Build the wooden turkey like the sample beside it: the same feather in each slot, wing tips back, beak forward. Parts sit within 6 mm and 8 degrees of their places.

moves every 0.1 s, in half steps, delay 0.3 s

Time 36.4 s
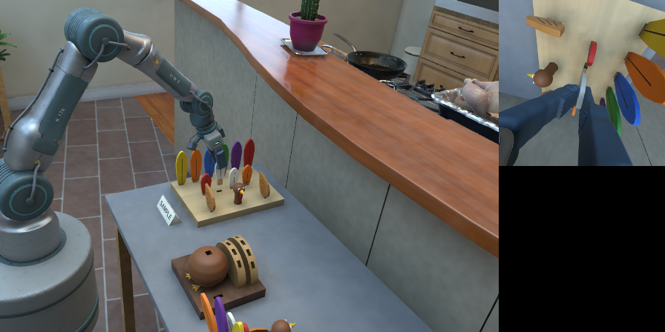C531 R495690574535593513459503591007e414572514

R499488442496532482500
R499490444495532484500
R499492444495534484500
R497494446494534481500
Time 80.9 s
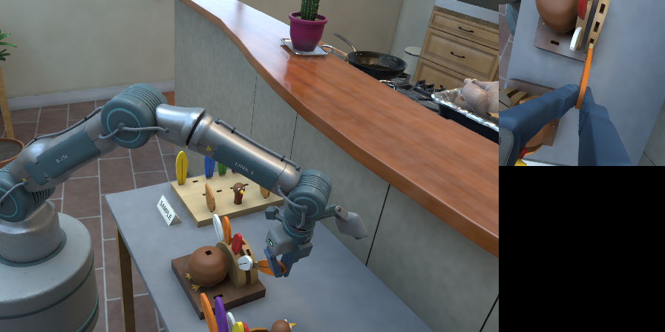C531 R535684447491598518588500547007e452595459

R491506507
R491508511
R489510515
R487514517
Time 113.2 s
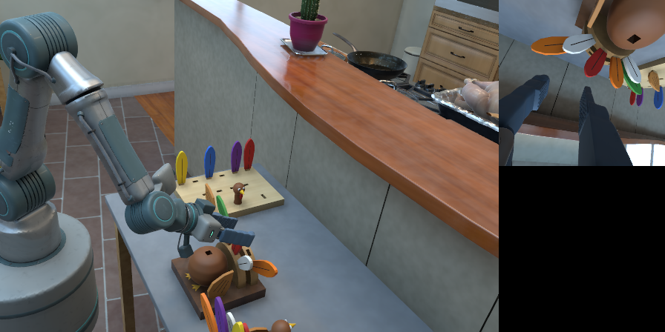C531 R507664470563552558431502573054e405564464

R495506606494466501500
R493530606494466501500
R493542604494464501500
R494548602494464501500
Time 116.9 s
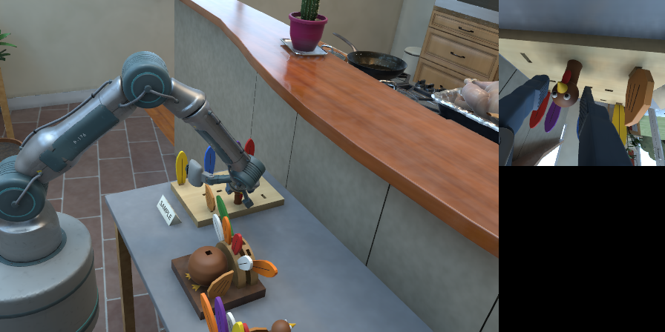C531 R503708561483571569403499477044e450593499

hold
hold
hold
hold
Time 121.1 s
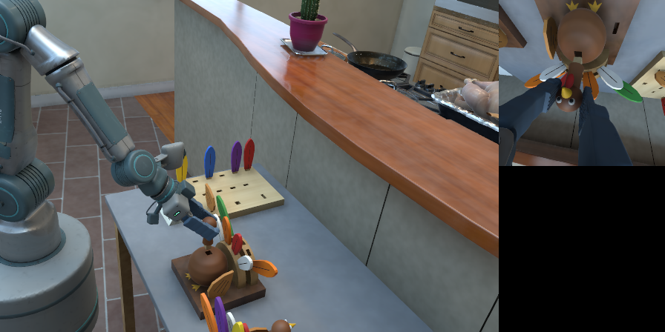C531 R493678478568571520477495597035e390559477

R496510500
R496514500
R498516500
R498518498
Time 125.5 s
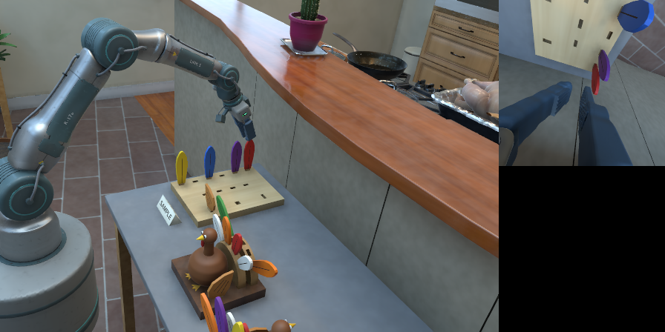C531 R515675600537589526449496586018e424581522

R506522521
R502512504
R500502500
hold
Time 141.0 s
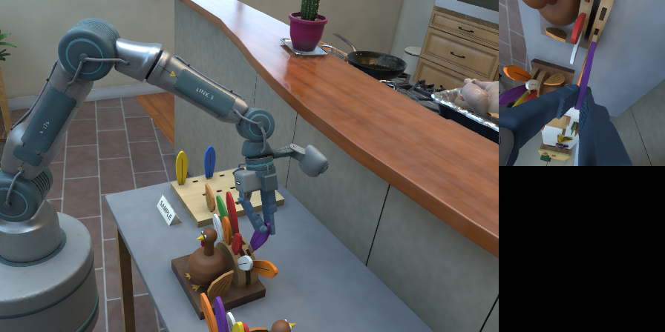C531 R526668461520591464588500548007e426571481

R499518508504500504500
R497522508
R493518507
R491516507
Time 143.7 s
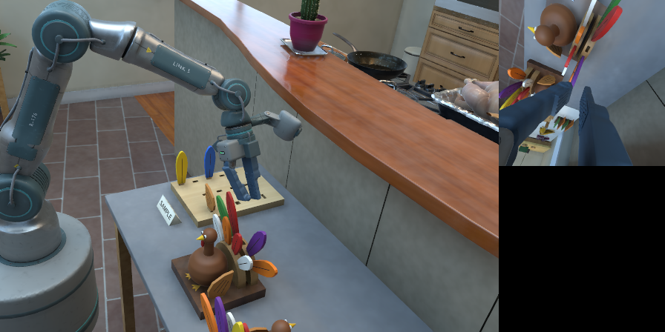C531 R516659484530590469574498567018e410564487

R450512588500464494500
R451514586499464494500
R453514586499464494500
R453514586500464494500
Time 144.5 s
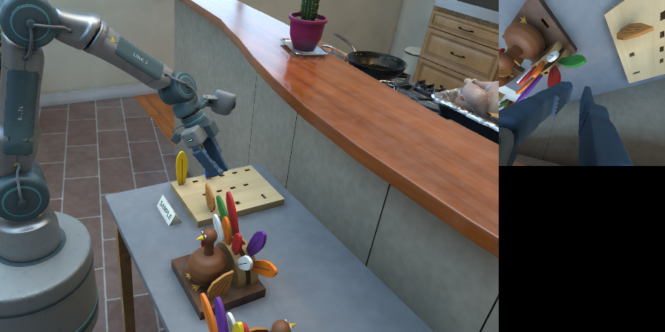C531 R495665522551585489529495595018e392560489

R450514590501464492500
R448514592500464494500
R446516594499464494500
R446516596499464494500
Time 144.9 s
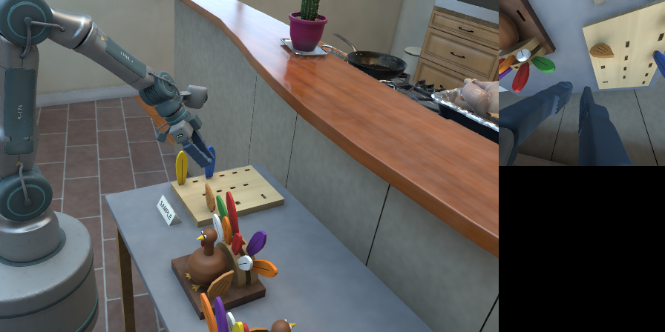C531 R485668541557582502502496600018e389560490

R446516596500464494500
R446514594500466494500
R450518588500472496500
R459524577500476496500
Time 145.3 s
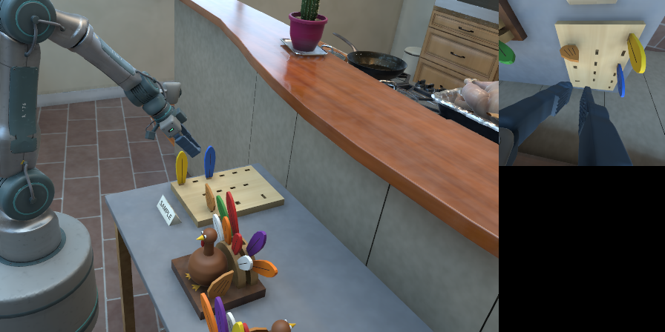C531 R474672561559579517475498597018e388560495

R471526554500484498500
R488524527502492500500
R497516508
hold
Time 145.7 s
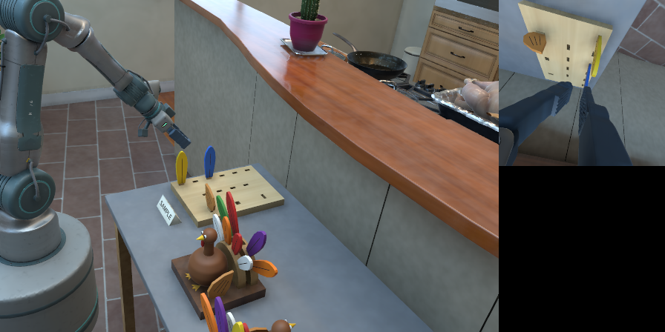C531 R463677581557577529454501589018e390562504

R500498498500500500500
R500498498
hold
hold
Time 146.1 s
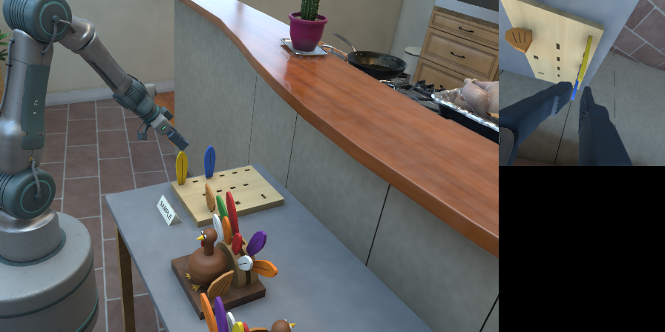C531 R462680584556577531452500588018e391563506

hold
R502498498
hold
hold
hold
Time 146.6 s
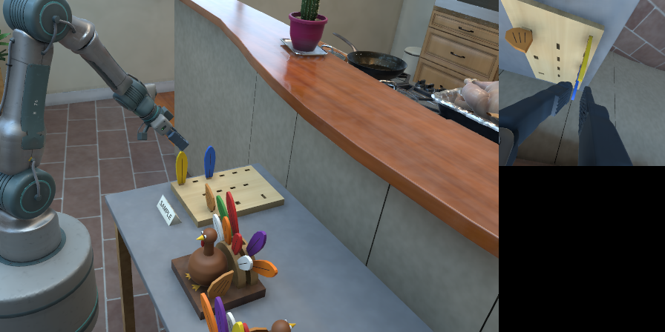C531 R462681584556577531452500588018e391563506

R498518496
R498540496
R498546498
R498540498
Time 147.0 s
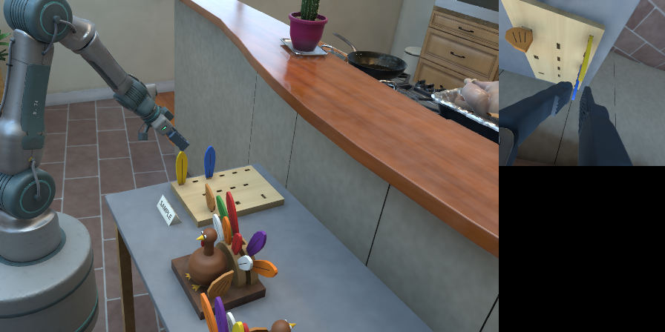C531 R462682583556577531452500588018e392563507

R500528496500498498500
R500520496500500498482
R500510494500500500500
R500502494
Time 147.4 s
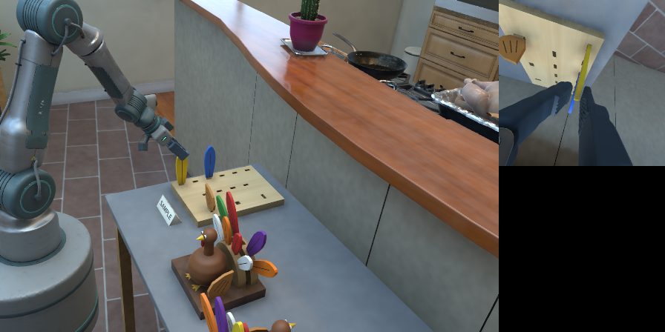C531 R462691583556577531451500587018e396566513

hold
hold
hold
hold
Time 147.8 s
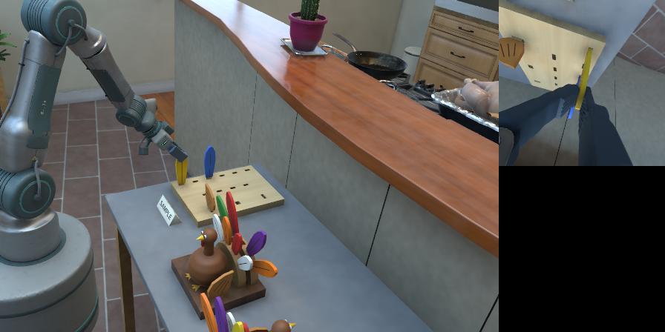C531 R462693582556577531451500587007e397566514

hold
R498480498
R498462498
R498446498
R502438496500502500500
R512434479500508500500
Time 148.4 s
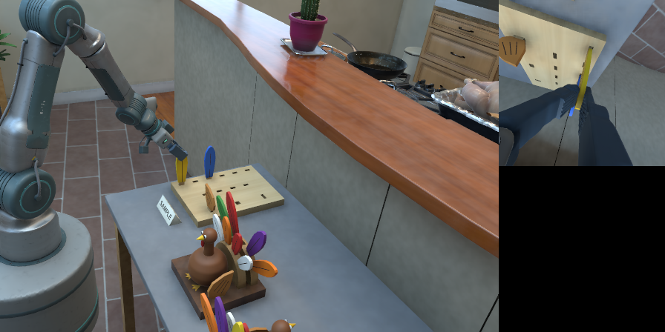C531 R462689582556577531451500587007e395565511

R522436456500516500500
R534442433500524500500
R543448419500528500500
R545450413500532500500
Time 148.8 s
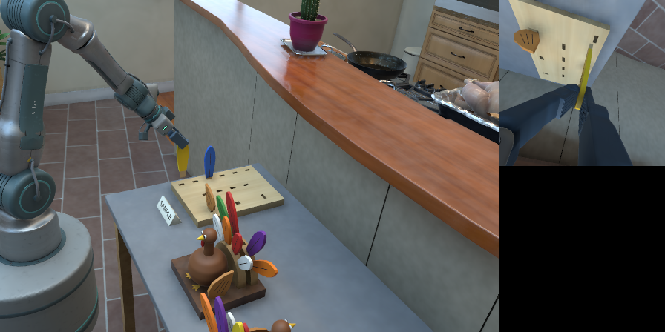C531 R465676578558577528457500590007e390561501

R546450411500534498500
R546448411498534498500
R545448413498536498500
R545450413500538500500
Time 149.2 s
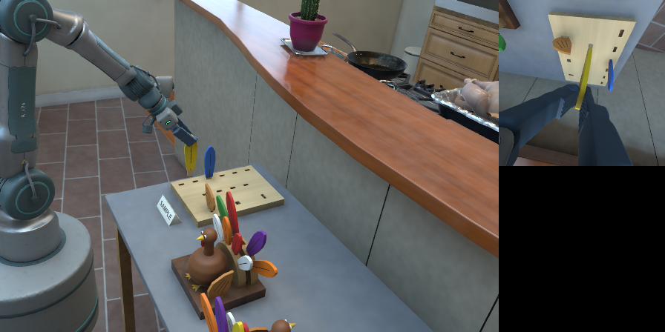C531 R473666563562577517475499597007e386560494

R543450413500538500500
R543450415498538498500
R541450417498538498500
R541452417498538498500
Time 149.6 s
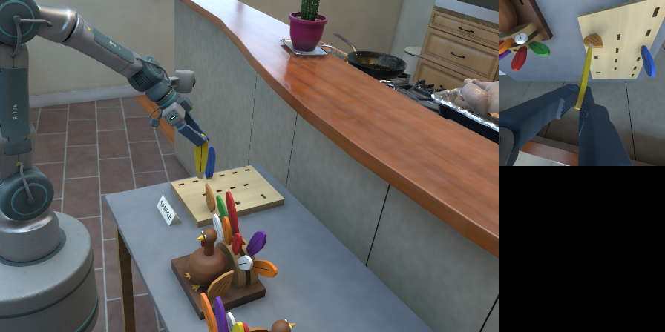C531 R483656544564577500501499600007e383559487

R541452417498536498500
R541452417498536498500
R541452417500538498500
R541452415500538498500
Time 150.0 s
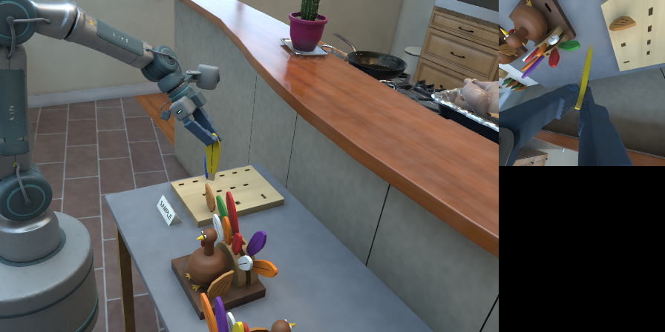C531 R493646527562577482528499596007e383559485

R541454413498538498500
R544462409498536498500
R544478409498536498500
R541514415498536498500
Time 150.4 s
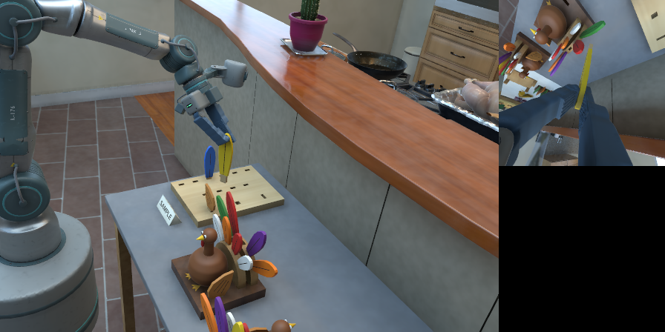C531 R502636509555577467553499585007e386559486

R536548427498534498500
R527576444496532500500
R515590461498530500500
R508590475498526498500
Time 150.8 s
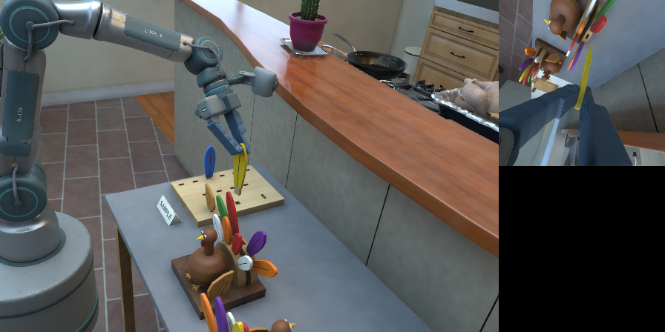C531 R512638489543577453575499566007e399561488

R503578482500520498500
R501556490500512500500
R498536496
R498516500
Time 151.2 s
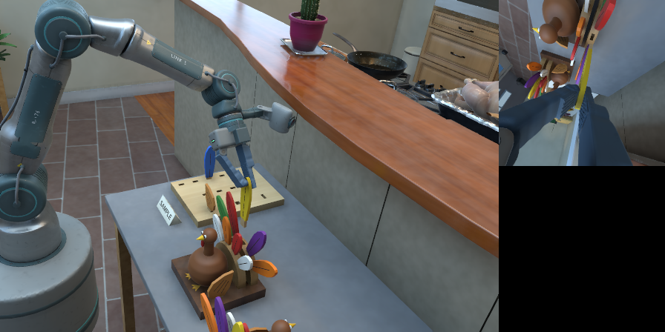C531 R515657483533576444587499550007e412566492

hold
hold
hold
hold
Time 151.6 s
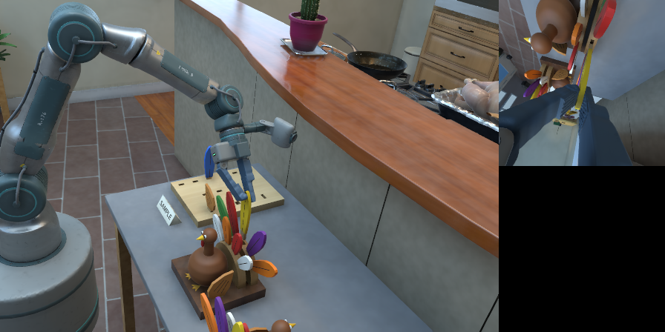C531 R515662482531576444588499548007e415567493

R496496500
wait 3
R500508496502500500500
R502520494504500502500
R502522494
R500518498502500502500
R498518500
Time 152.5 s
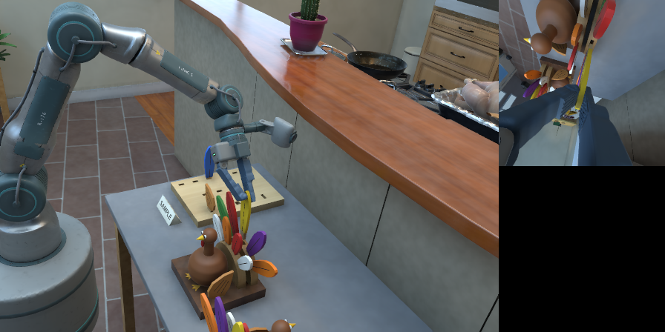C531 R515663482531577444588499548007e416567493

R496522500
R496522500
R498518500
R498508500
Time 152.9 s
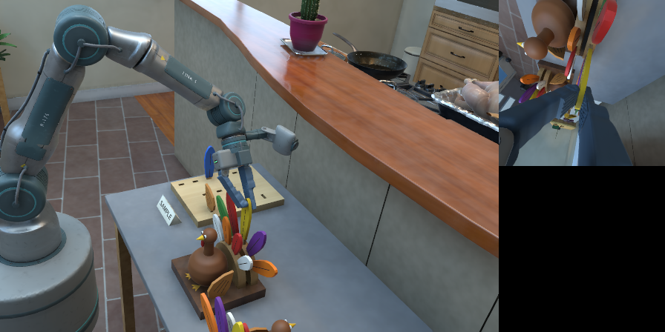C531 R516668482530578445588500548007e418568493

hold
hold
R498502498500500500511
hold
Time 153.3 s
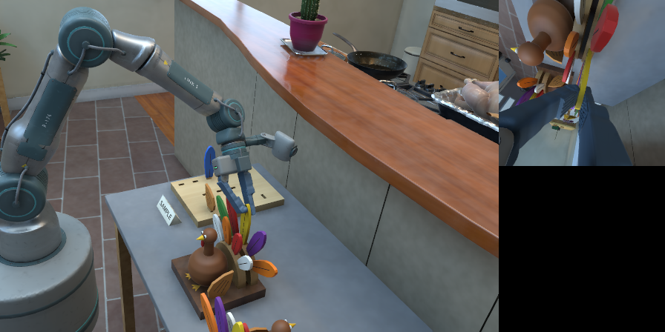C531 R516671482530578445588500548007e420569493

hold
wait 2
R496496500
R496480500
R498454502
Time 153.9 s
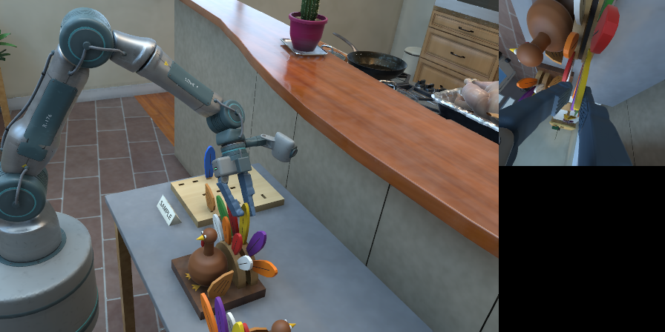C531 R516672481530578445588500548018e420569494

R497434510504500500500
R492426521508500505500
R485448541515500509500
R472492566525500514500
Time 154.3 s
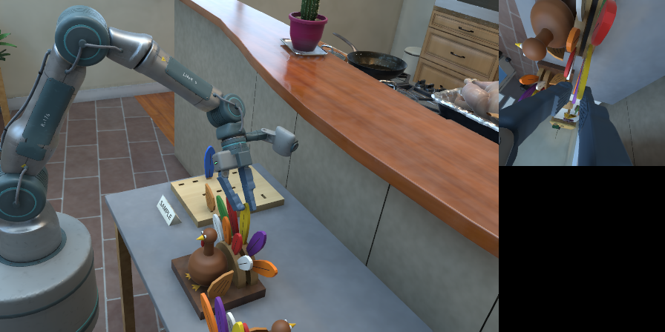C531 R516664482530579446588500548018e416568493

R465522581531500517500
R463530581533500517500
R463530577535500517500
R464528573535500517500
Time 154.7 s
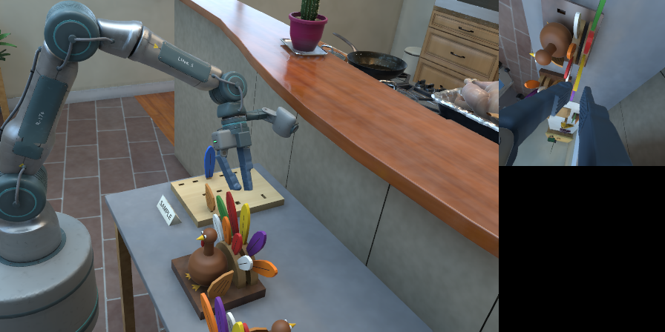C531 R511661495522589459588500548018e413566493

R466526571535500519500
R468524572535500519500
R468524570535500519500
R466524569535500517500
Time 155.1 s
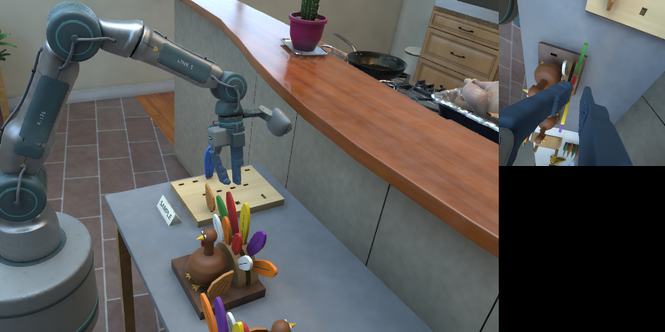C531 R504667511510598482588500548018e414567494

R466524569535500517500
R466524569535500519500
R468524570535500519500
R466524571535500519500
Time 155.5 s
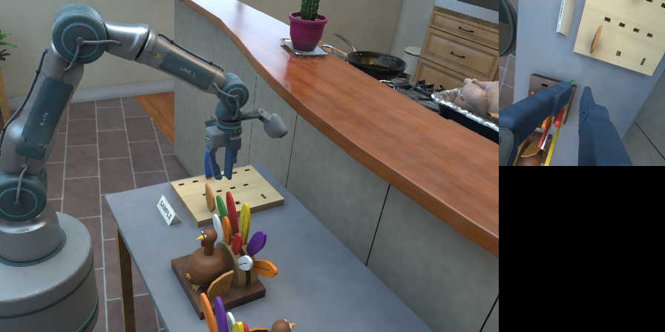C531 R498672525499600503588500548018e416568494

R464528573535500519500
R464536575535500517500
R468546568533500517500
R474552552529500514500
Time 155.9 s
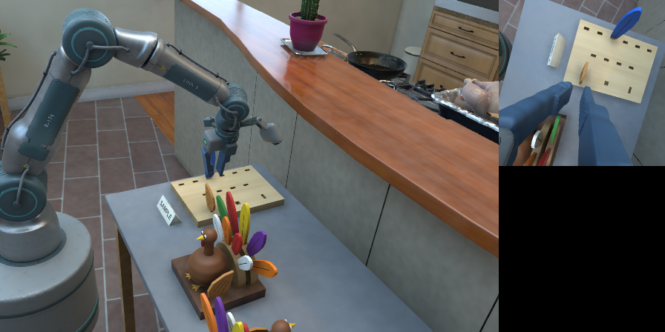C531 R490678542484594530588500548018e422571496

R483552535523500512500
R489542517513500507500
R493526507506500502500
R494510501
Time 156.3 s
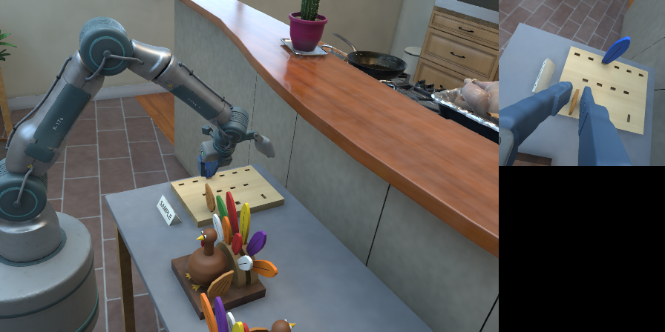C531 R486687554475585546588500548018e428575498

hold
hold
hold
R500502500500502502500
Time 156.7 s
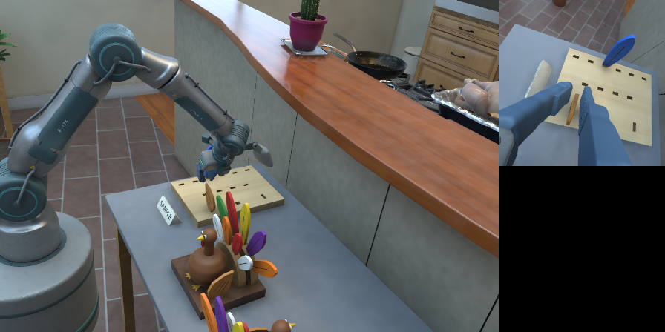C531 R485692555473582550588500548018e433578499

R502510500500502504500
R502524500
R498534500
R496536500
R496536500
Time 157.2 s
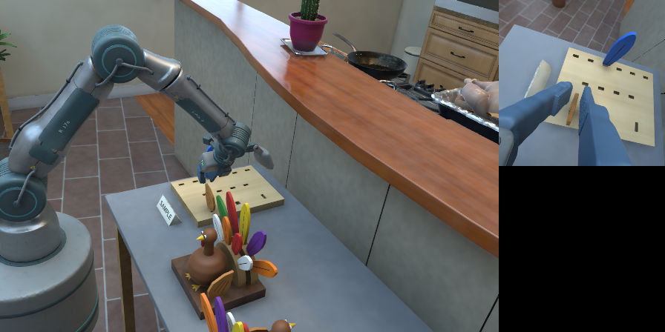C531 R485694555472582550588501548018e434579499

R496530498
R496520498500500500482
R494508498
R494500498
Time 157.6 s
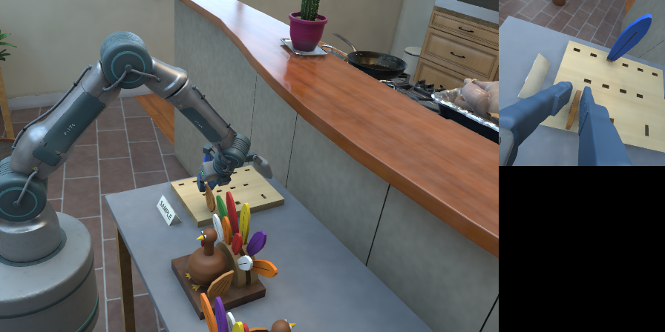C531 R485702556472582550588501548018e438582501

hold
hold
hold
hold
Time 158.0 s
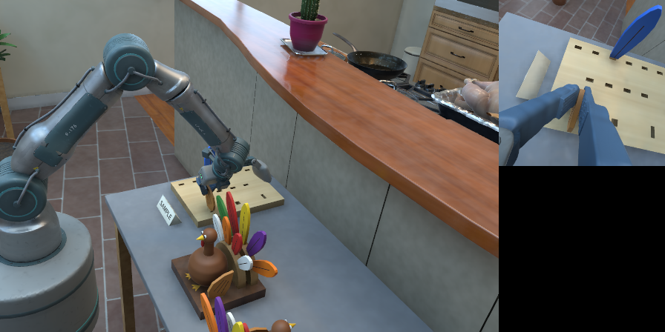C531 R484704555471582550588502548007e440583501

hold
R498472500
R498444500
R498418496500508500500
R499406490500518500500
R500410478500526500500
R501424466500532498500
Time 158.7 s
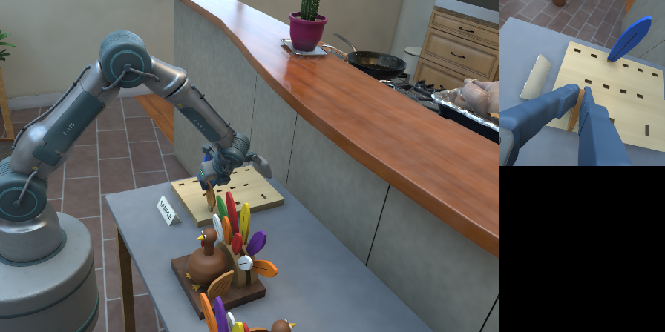C531 R485699555472582550588502547007e437581500

R502444452500536500500
R503460442500536500500
R503476436500536500500
R503486434500536500500
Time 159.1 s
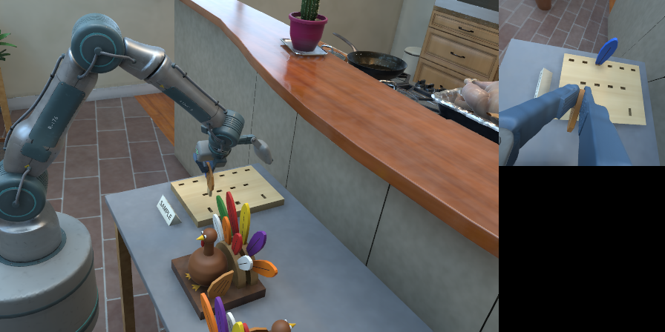C531 R485681551482582554595501530007e423571494

R503490434500536498500
R503492436498536498500
R501492436498538500500
R503492438498538500500
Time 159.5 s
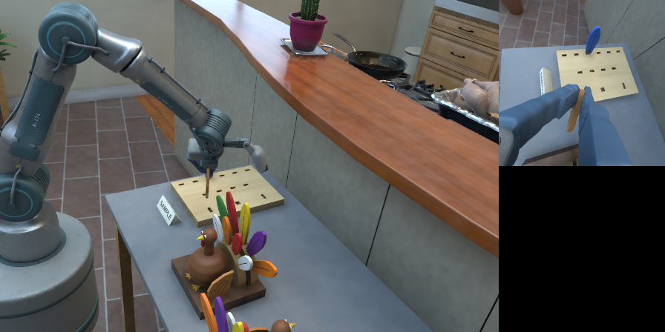C531 R486675536500582558600501500007e410564485

R503492436498536500500
R503492436500536500500
R501494436500536500500
R501494436498536498500
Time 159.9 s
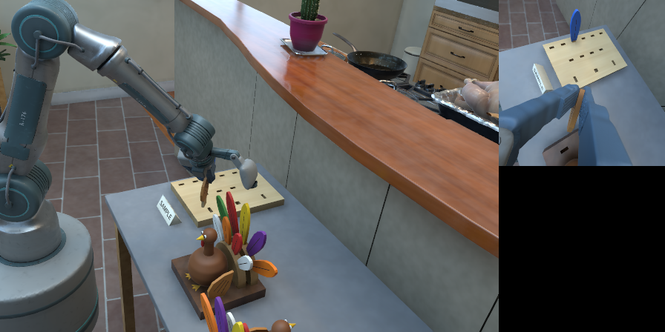C531 R487674524514582556597500475007e404562482

R502496434498536498500
R502504434498536500500
R503522438498538500500
R504538446500538500500
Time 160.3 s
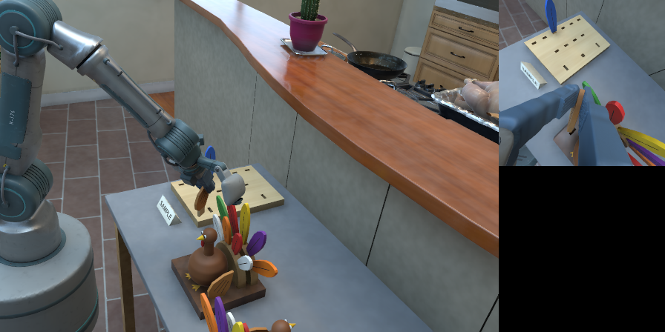C531 R488673510529582550586500450007e396560479

R503552458500534500500
R501558468498532498500
R500556480498528498500
R497548488500522500500
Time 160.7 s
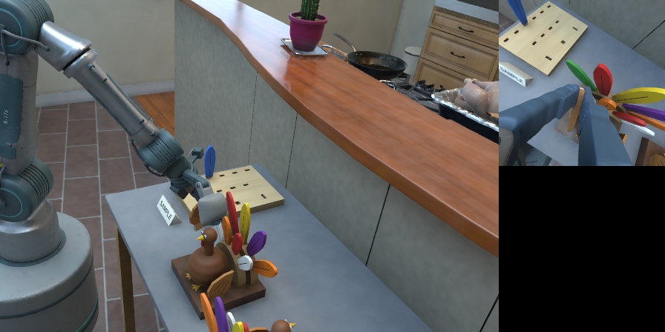C531 R490679496543581539567500426007e395560478

R499538492500518500500
R499528494500512500500
R496520496500506500500
R498516498
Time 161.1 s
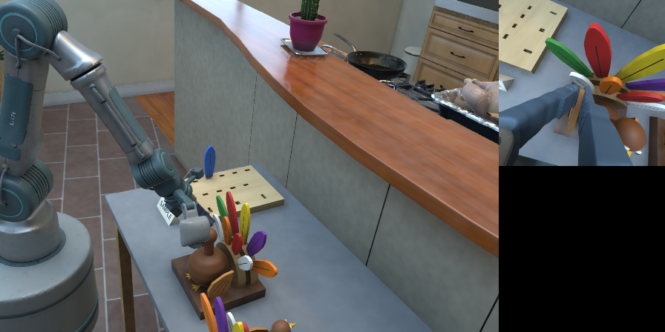C531 R490690492550581530553499415007e401561478

hold
R498500500
hold
hold
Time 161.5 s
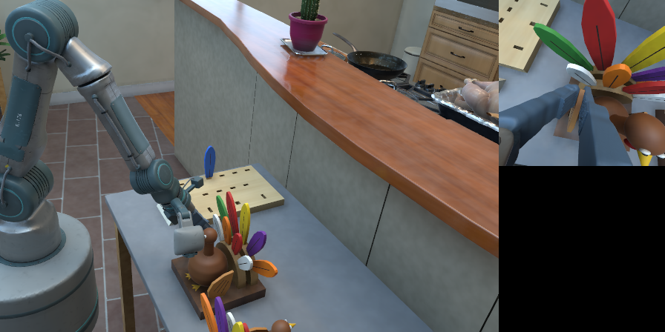C531 R490695491551582527548499412007e405563478

R498508498
R496516498500500502500
R496518500
R498516500
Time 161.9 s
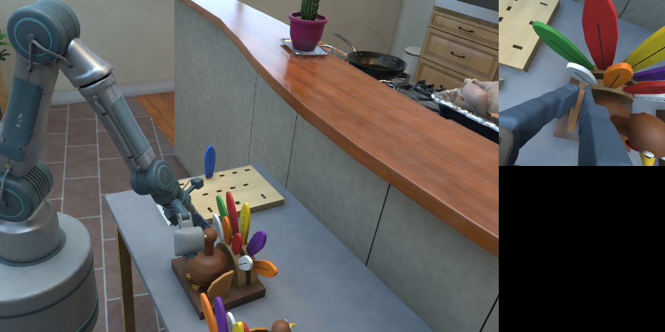C531 R490696491551582527548499412007e407563477

R498520500
R498522500
R496522500
R496518498
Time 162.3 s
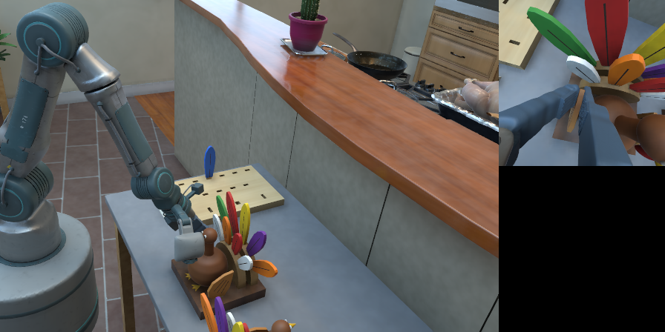C531 R490700491550582527548500412007e410564477

R498508498
hold
hold
R496500500498502500511
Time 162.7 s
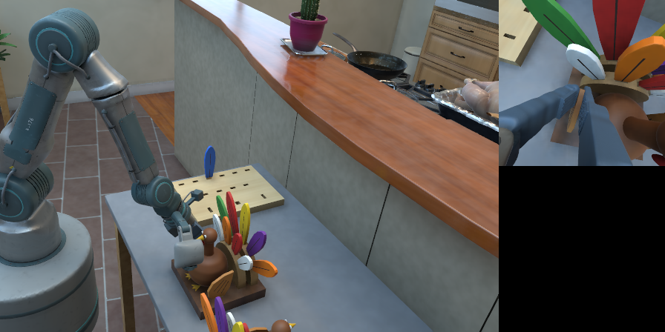C531 R490705491550582527548500412007e416566477

hold
R496500500500500500500
hold
hold
hold
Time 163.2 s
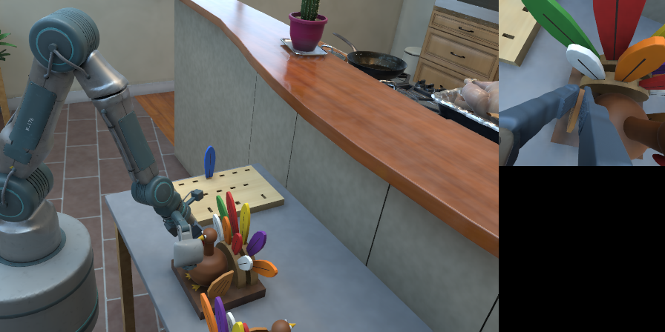C531 R490705491551582526547499412007e415566477

R498488498500500500512
R500472498
R500456496
R498444496
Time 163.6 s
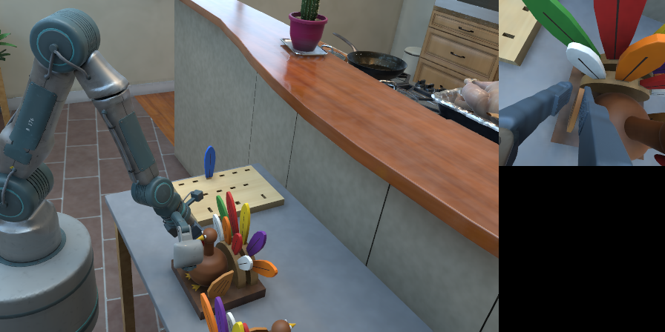C531 R489705491550582526547499412022e415566477

R498432496502498496500
R499422494501494490500
R497412490501492486500
R493402483500490482500
